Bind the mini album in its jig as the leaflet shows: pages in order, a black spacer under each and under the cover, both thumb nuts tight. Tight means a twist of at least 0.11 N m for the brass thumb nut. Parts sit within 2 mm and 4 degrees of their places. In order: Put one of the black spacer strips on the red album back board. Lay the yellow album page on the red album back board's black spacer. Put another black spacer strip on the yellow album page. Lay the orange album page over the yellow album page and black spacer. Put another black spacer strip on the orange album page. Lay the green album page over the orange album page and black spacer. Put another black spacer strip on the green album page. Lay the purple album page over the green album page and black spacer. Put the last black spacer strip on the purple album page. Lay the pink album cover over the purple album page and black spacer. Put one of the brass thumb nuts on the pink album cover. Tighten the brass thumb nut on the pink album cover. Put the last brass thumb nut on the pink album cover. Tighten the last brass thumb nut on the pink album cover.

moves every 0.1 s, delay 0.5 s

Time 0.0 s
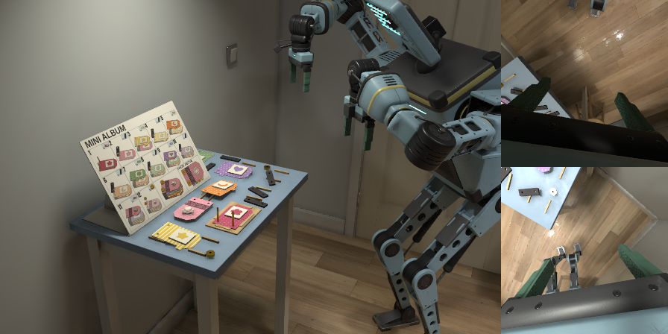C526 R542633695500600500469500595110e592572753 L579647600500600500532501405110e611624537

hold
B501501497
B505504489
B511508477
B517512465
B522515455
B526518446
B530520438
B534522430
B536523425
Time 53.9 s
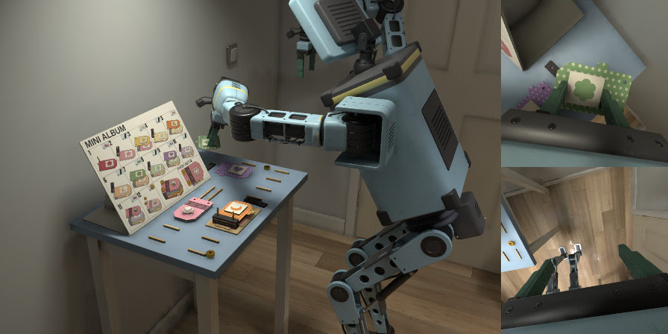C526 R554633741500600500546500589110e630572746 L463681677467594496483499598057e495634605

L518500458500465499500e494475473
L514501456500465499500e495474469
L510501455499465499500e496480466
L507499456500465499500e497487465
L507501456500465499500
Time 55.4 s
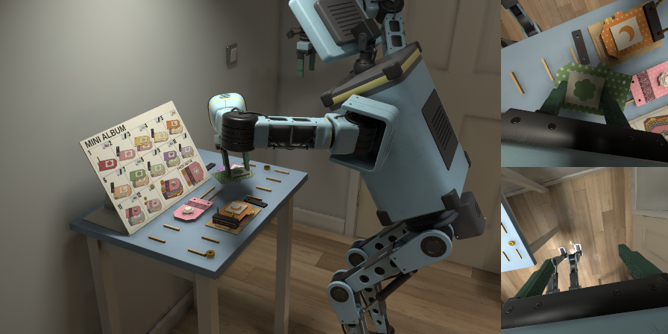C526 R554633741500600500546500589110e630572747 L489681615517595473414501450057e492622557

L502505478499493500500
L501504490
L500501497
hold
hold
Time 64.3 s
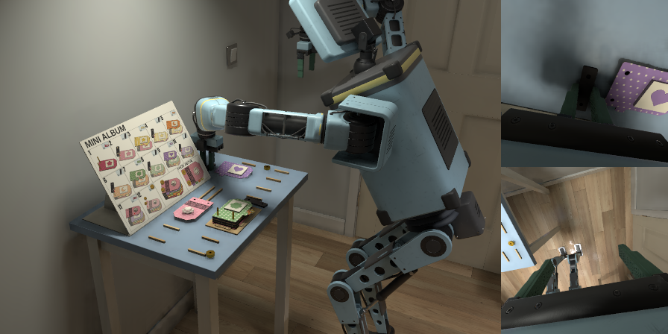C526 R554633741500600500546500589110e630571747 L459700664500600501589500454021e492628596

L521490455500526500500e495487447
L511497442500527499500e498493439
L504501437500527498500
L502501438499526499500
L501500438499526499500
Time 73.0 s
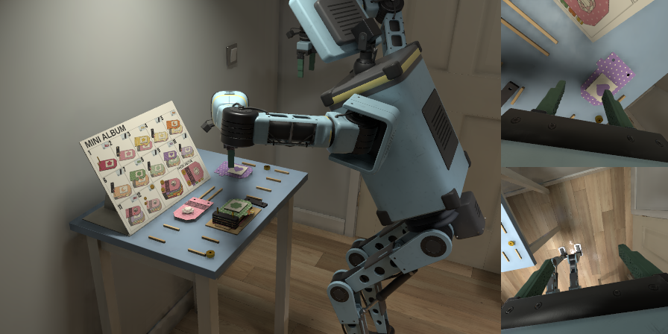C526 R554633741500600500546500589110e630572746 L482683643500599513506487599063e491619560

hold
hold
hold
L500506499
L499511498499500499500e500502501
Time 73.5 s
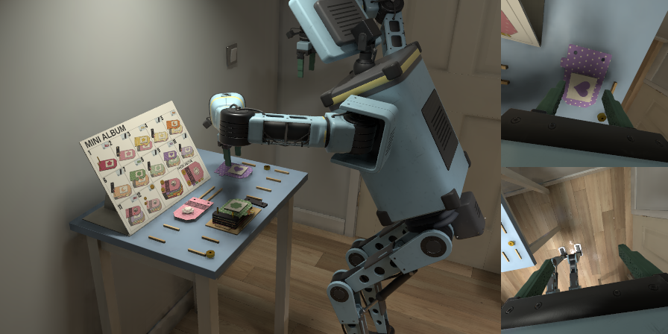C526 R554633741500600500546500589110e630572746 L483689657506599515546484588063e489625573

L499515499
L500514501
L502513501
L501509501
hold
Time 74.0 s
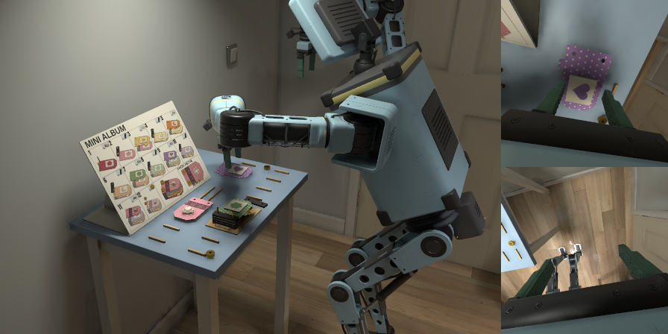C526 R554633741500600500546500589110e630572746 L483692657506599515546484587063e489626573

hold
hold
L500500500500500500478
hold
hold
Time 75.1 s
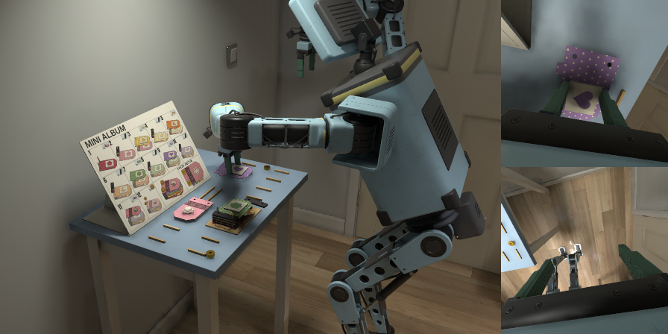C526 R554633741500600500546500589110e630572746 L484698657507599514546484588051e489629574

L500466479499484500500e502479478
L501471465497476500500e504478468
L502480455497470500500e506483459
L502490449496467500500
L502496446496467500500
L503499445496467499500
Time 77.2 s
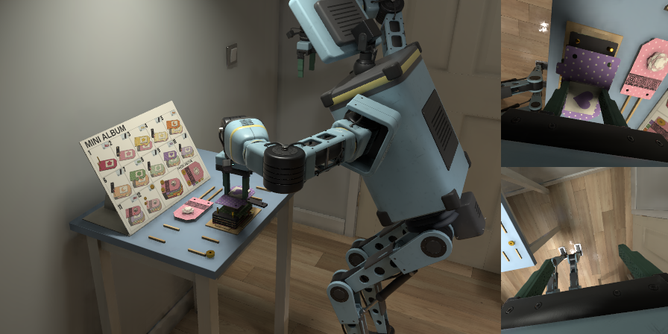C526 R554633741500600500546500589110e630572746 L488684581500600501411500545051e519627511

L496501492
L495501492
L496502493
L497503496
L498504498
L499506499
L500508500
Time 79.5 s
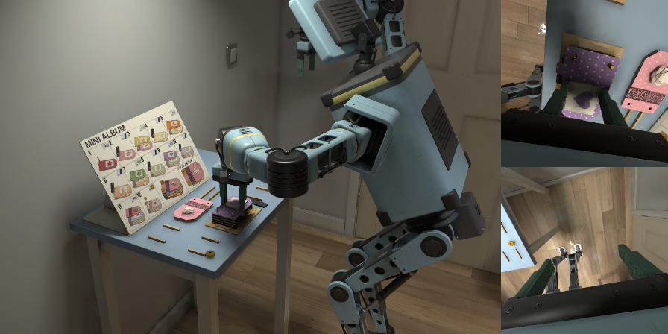C526 R554633741500600500546500589110e630572746 L486690577500600500411500545058e521629509

L502484502500500500514
L510481513500502500500e494492504
L519483526500503500529e489489511
L527491537500504501500e481488519
L531500542500506501500e475489525
L529511538501506500500
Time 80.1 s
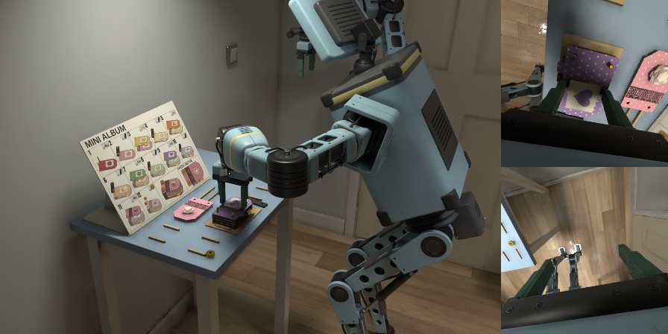C526 R554633741500600500546500589110e630572746 L486688577500600500411500545062e521629509

L522520529501505499500
L513522516
L505518507500501500500
L501511502
hold
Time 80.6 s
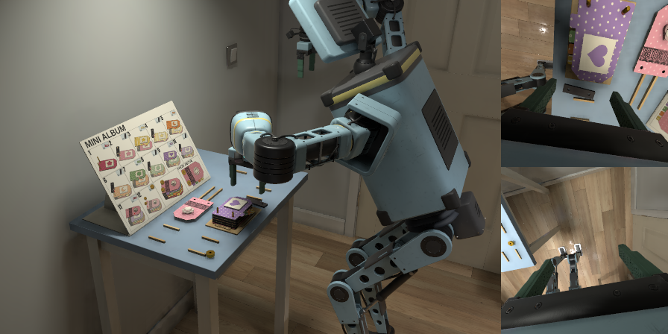C526 R554633741500600500546500589110e630572747 L498683594499600500415499552092e513624516

hold
hold
L500506500
L500512501500501500500
L500515501
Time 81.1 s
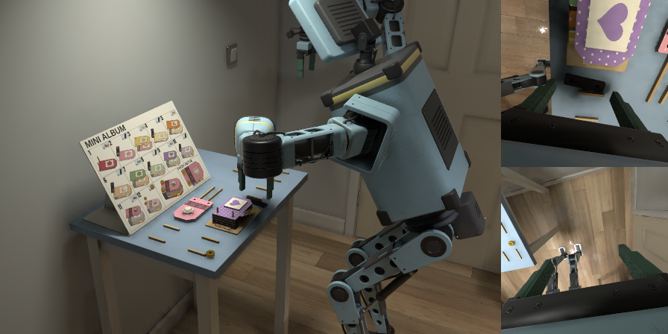C526 R554633741500600500546500589110e630572746 L503692600499600501416499555092e506625524

L500515501
L500513500
L501510500
L500505500
L500502500
hold
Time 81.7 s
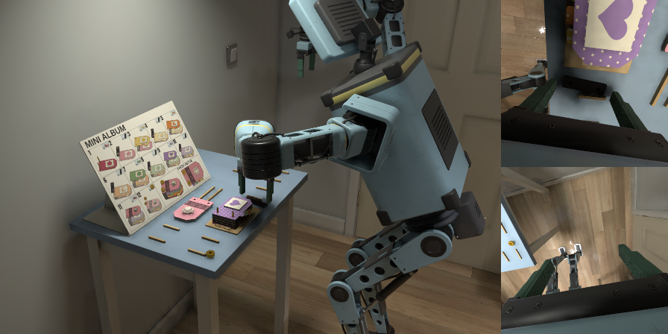C526 R554633741500600500546500589110e630572746 L503696601499600501417499556092e506626525

L500500500500500499477
hold
L500500500500500500500
hold
hold
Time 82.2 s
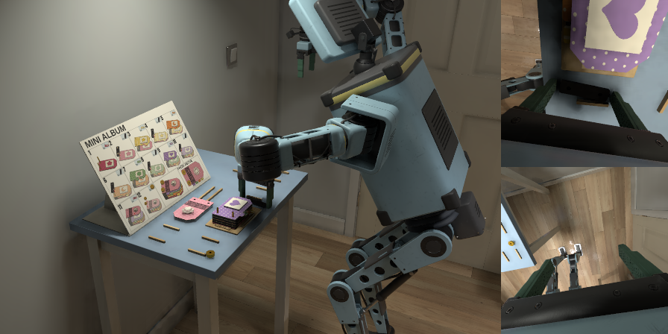C526 R554633741500600500546500589110e630572746 L503701601499600501417499556092e505628525

hold
L500493500
L499484500e501491499
L497473497500499500500
L494466491500498500500
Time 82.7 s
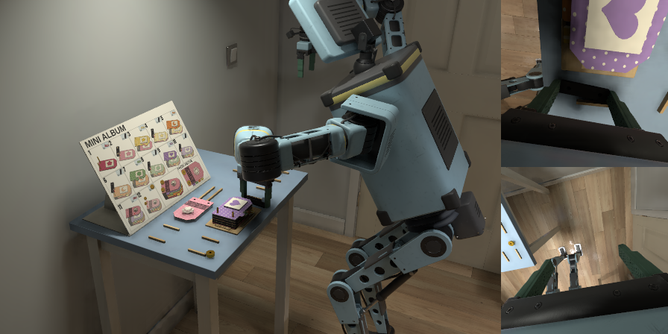C526 R554633741500600500546500589110e630572746 L503701601500600501417499556079e505628525

L485466478500497500500
L476473465500496500500
L470484457500495500500
L469494454499495500500
L472500457499496500500
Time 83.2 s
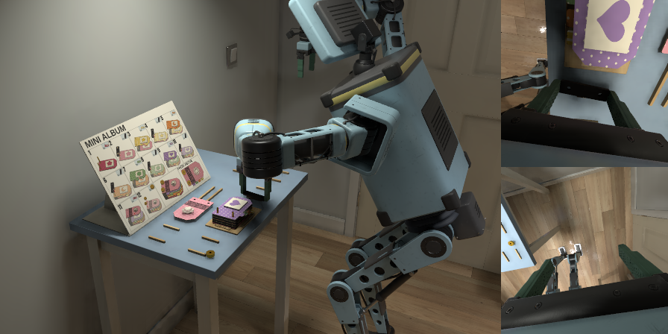C526 R554633741500600500546500589110e630572746 L502692600500600501416499555079e506625524

L476503464499497500500
L482505474499498500500
L489506484
L495504493
hold
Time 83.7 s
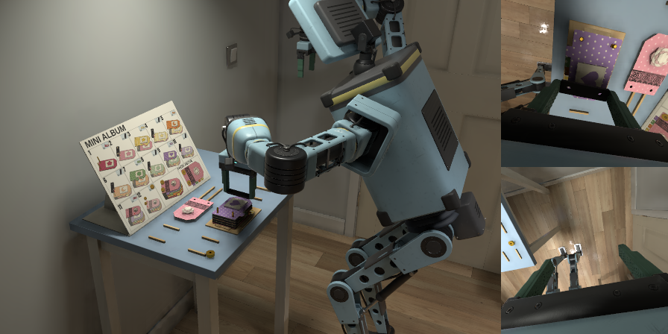C526 R554633741500600500546500589110e630572746 L489682580500600501412500548079e519627510

hold
hold
hold
L498500497
L496500493
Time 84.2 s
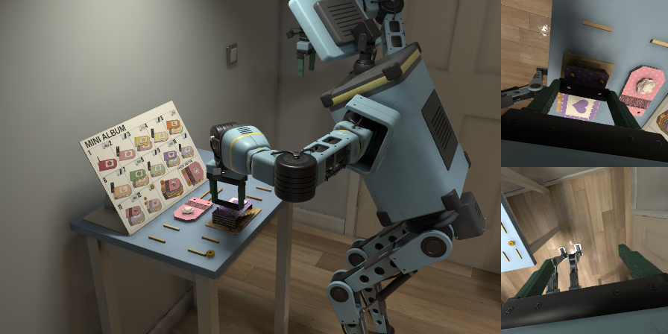C526 R554633741500600500546500589110e630572746 L482684570500600500411500546079e525629506

L496501492
L497502493
L497503496
L498504498
L500506499
L501508499
L500508500
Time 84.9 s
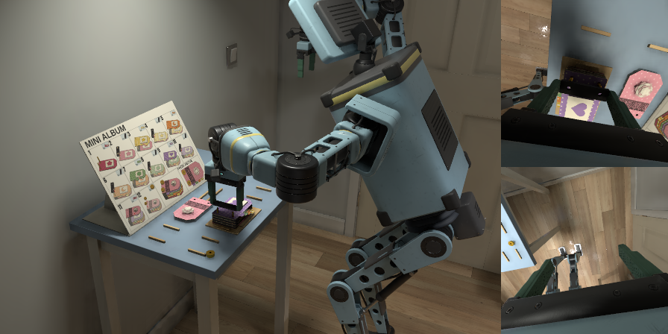C526 R554633741500600500546500589110e630572746 L481685567500600500411500546079e526630505

L500507500
L500504500
hold
hold
L500502500
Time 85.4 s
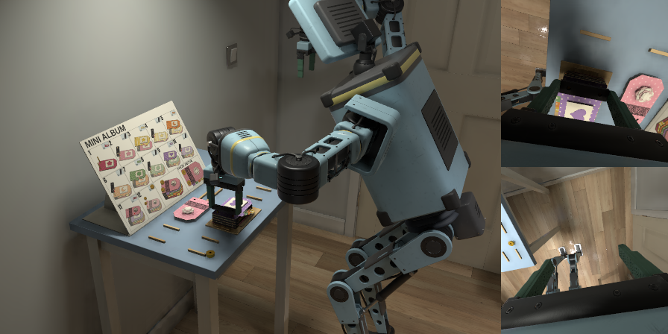C526 R554633741500600500546500589110e630572746 L480687566500600500411500546079e527630505

L500504500500500500514
L500503500500500500511
hold
hold
hold
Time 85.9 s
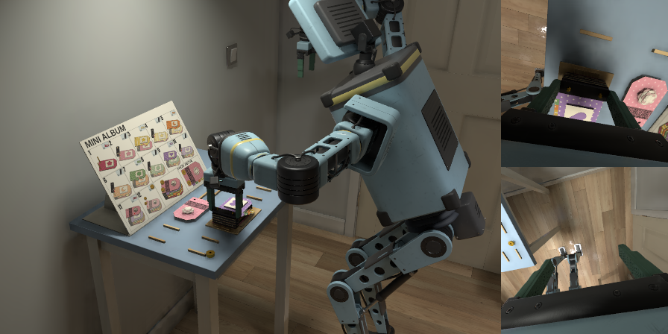C526 R554633741500600500546500589110e630572746 L480689566500600500411500546079e527630505

hold
L500491501
L498482501500498500489
L490482505500488500500e492493506
L481486510500477500480e483490512
L477492513500470500500e480490515
L477496512500467500491e482492515
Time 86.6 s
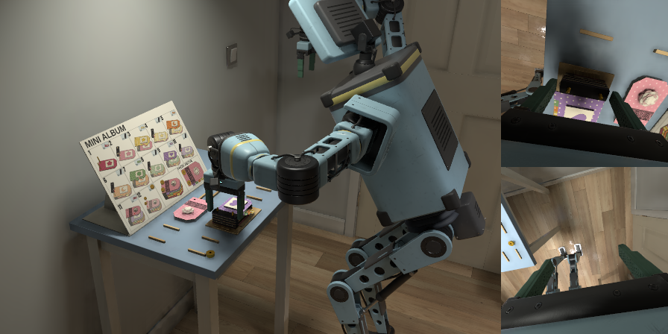C526 R554633741500600500546500589110e630572746 L480690566500600500411500546090e527631505

Re500499499 L478498512500466500500e483492515
L478499512500467500491
L477500512500466501500
L477501512500466501500
L478502511500466500500
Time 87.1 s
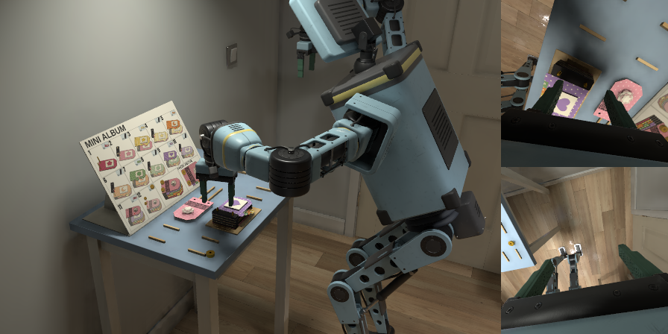C526 R554633741500600500546500589110e630571747 L474683570500600501402500519070e521627509

Re500500499 L479504511500466500500e486495517
L479507511500466501500e487495517
L480510510500468501500e488498516
L486514508500476501500
L492515505500485501500
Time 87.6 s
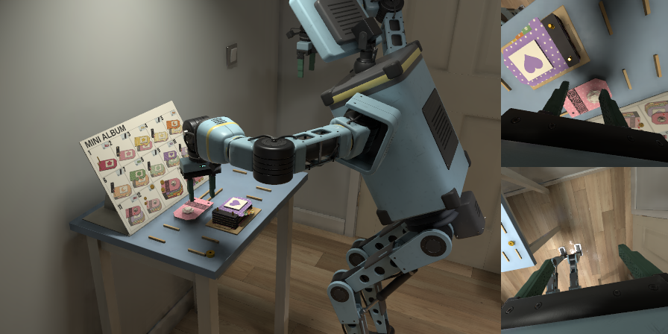C526 R554633741500600500546500589110e630571746 L461682576500600501410500457052e512624517

L496510502501492500500
hold
hold
hold
L501506500
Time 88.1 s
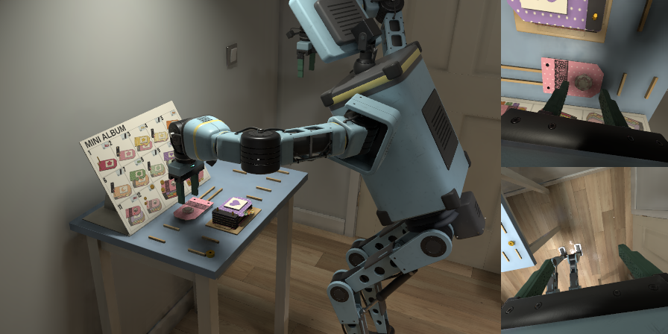C526 R554633741500600500546500589110e630571746 L451687582499600501447501415052e505623526

L502512500499500500500
L501515500
L500515500
L500513500
L500509500
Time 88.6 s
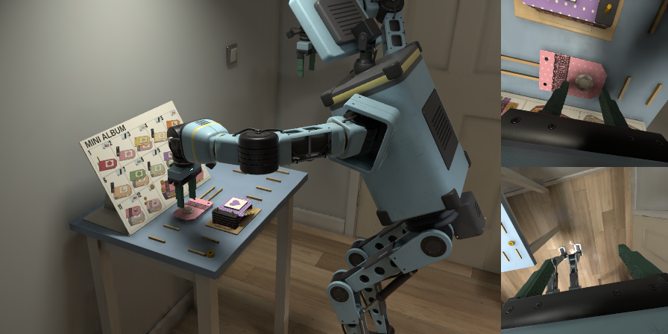C526 R554633741500600500546500589110e630571746 L450689582499600502454501411052e504624527

L500505500
hold
hold
L501500500500500500477
hold
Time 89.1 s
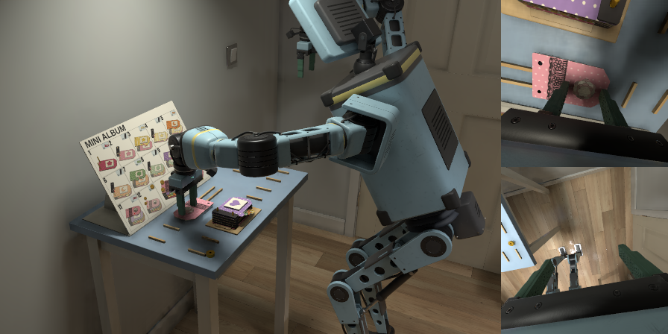C526 R554633741500600500546500589110e630571746 L451696582500600501454501411052e504626528

L500500500
hold
hold
hold
L500491500500501500500
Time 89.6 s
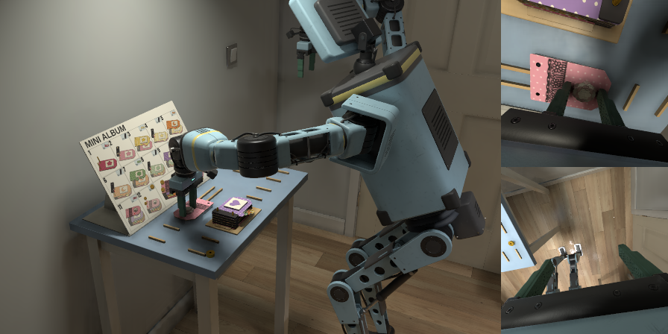C526 R554633741500600500546500589110e630571746 L451698582499600501454501411039e503627528

L500482501500504500500
L503478501500514500500e502491497
L506479501500525499500e503492496
L509482501500532499500e504494496
L510486502500533499500e504497495
L512490502500533500500e504498495
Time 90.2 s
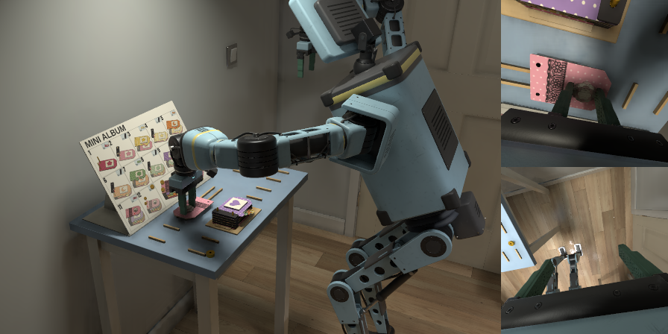C526 R554633741500600500546500589110e630571746 L451695582499600501453501412036e504626528

L513491502500534500500e504498495
L515492502500534500500e504498495
L516494503499534499500
L515496503500534500500
L515497503500534500500
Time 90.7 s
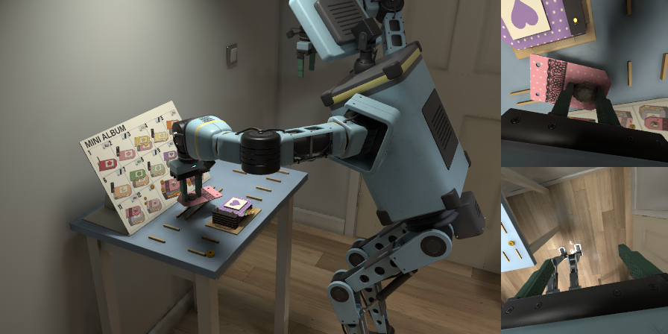C526 R554633741500600500546500589110e630571746 L455686583500600501416501446036e505623526

L516497502500534500500
L516498503500534499500
L516499503500533499500e504498496
L516499503500534500500
L516499503500534500500
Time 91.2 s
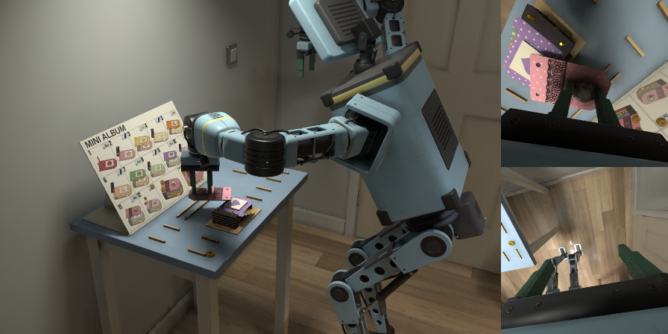C526 R554633741500600500546500589110e630571746 L463682584500600500400500506036e508623522

L517501503500534499500
L517500503501534500500
L516500503501534500500
L516500503500534500500
Re500501500 L516501503500534500500e503498497
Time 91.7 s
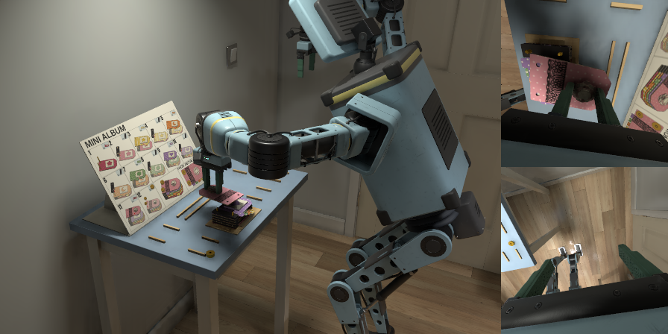C526 R554633741500600500546500589110e630571746 L471681586500600500423500564036e510623520

L516501503500534500500
L516500503500534500500
L517501503500534499500
L517502503501532499500
L517504503501525500500
